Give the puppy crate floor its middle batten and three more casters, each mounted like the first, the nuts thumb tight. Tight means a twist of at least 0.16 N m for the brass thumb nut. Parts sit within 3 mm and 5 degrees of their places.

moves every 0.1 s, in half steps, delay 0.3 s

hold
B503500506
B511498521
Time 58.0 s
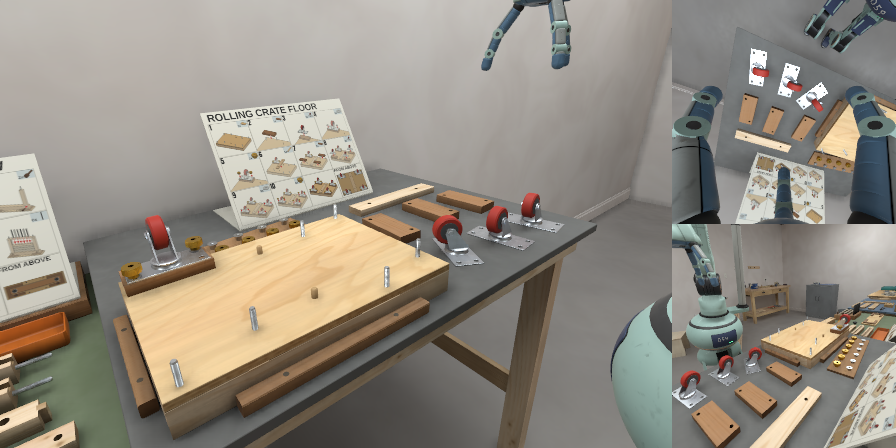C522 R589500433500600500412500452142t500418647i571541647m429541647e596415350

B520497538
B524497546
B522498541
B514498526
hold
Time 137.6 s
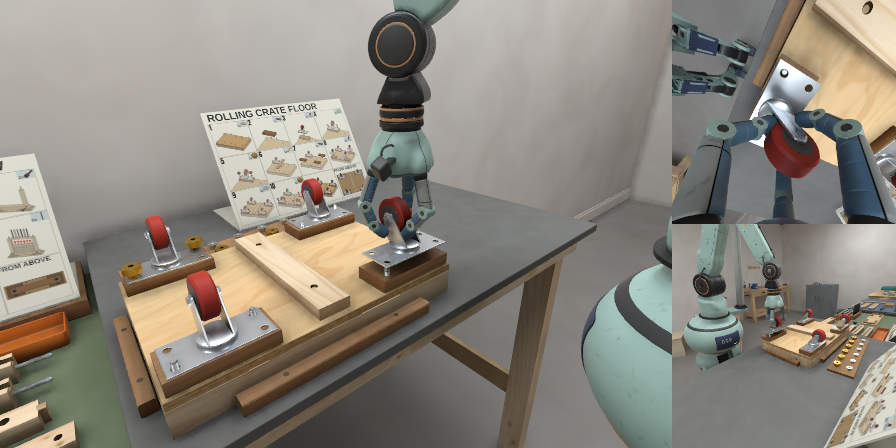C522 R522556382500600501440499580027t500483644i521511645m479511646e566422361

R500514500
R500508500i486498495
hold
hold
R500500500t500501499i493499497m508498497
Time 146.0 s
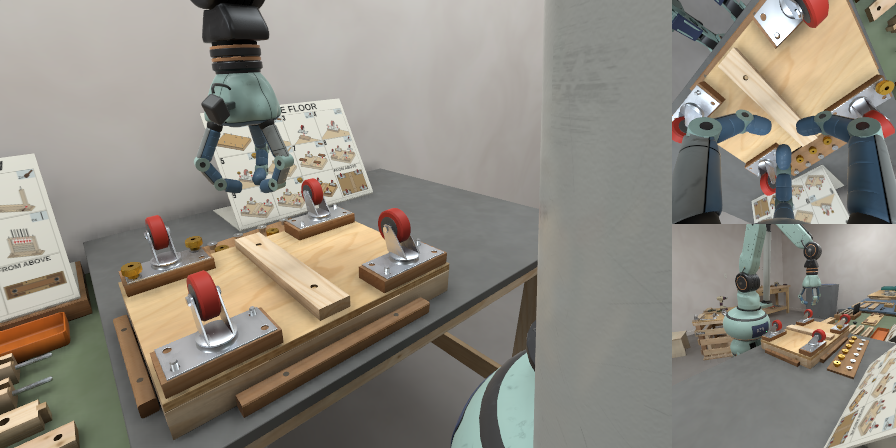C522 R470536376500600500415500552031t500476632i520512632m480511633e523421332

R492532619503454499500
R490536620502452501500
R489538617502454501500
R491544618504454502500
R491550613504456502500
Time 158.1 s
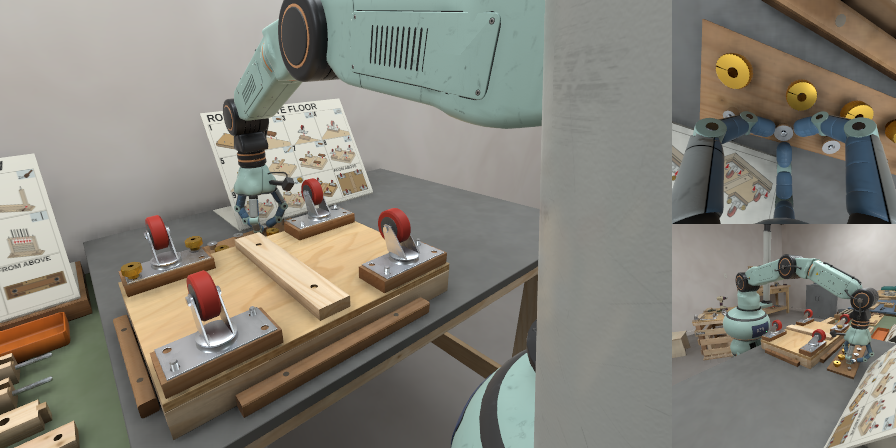C522 R453582448501600500415501448021t500482633i517510632m484510633e498490380

Rt500504500i496497500m504497500
Rt500500499i499499499m502499498
Rt500502497i497498497m504497496
Rt500502497
Rt500501499i498499498m502499498
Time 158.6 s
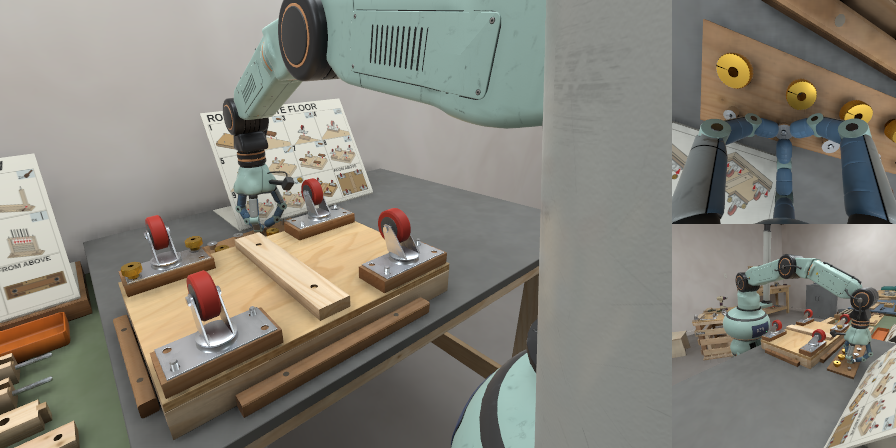C522 R453581448501600500415501448014t500485633i514508633m487508634e498489380

Ri498499499
hold
R500492500
R500484500
R500478500
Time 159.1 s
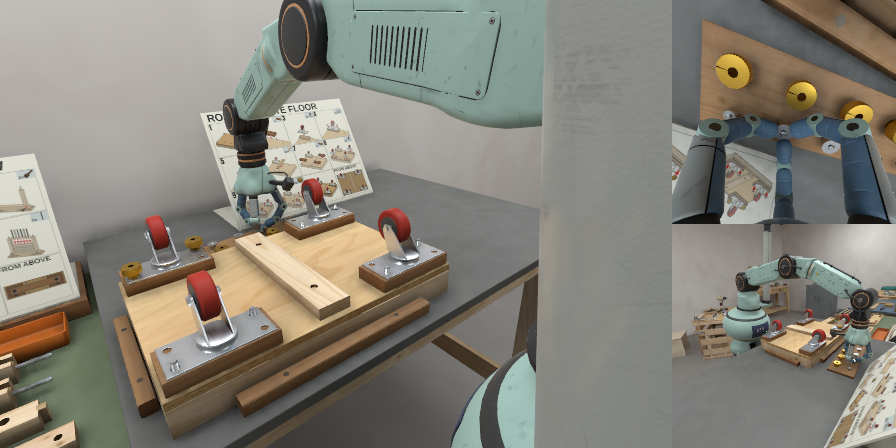C522 R453581448501600500415501448015t500484632i514508632m487507632e498490380

R501474498
R503456495500502500500
R507434490500506500500
R520416476500514500500
R535404460500520500500
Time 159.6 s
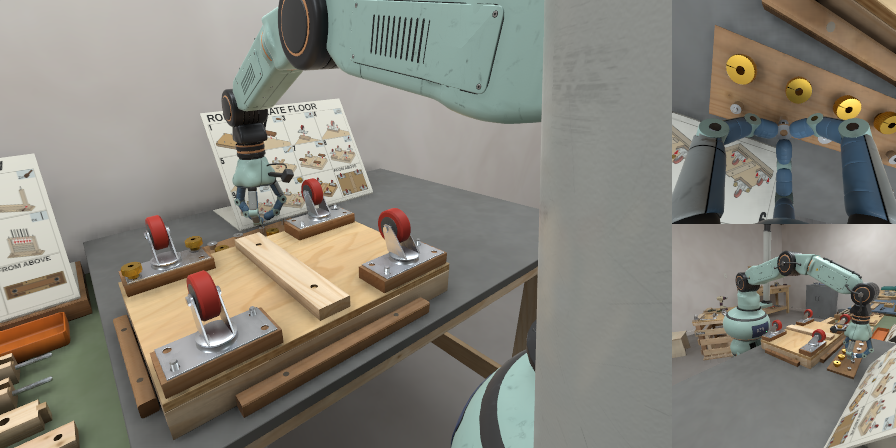C522 R453574447501600500415501448015t500484632i514508632m488507632e499484379

R549408443500528500500
R560424430500536500500i497499498m502498499
R570448422498542499500t500502499
R575470416497544501500
R568508421497540501500m503498499
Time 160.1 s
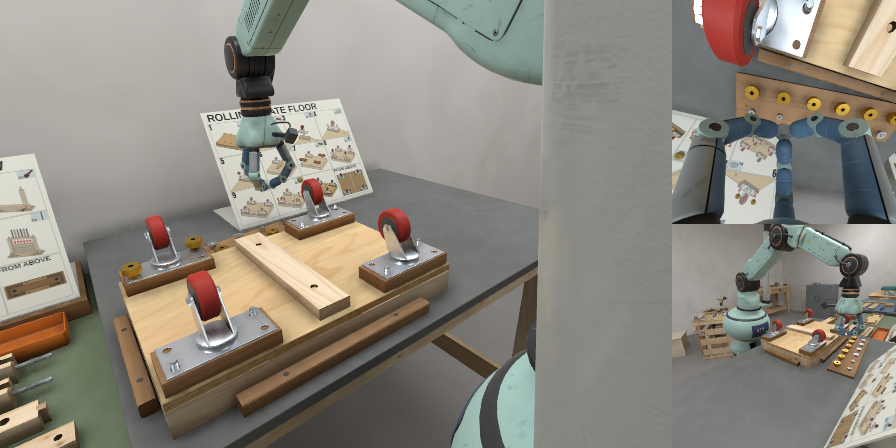C522 R464551435500600501405500468015t500484632i514508632m488507632e507453368

R557540433498536499500
R535552460498522499500
R516546484498510499500
R505528496
hold
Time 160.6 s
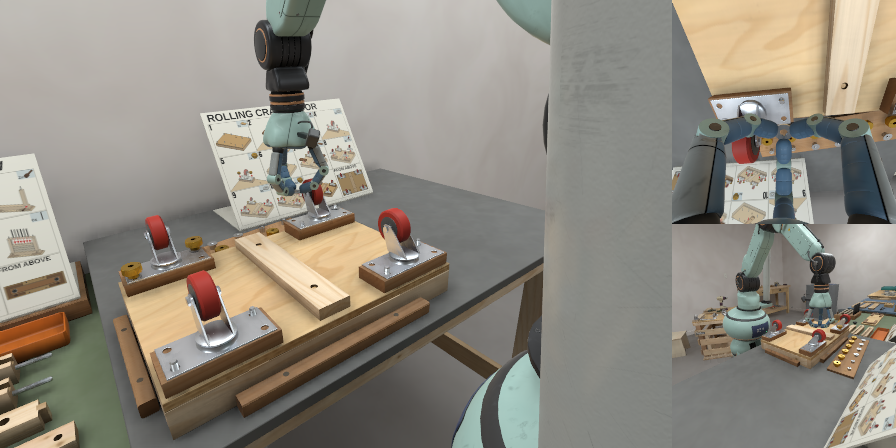C522 R479553417499600501400499500014t500484632i514508632m488507633e515438358

hold
hold
R500514500
R499528502498500499500
R501530503
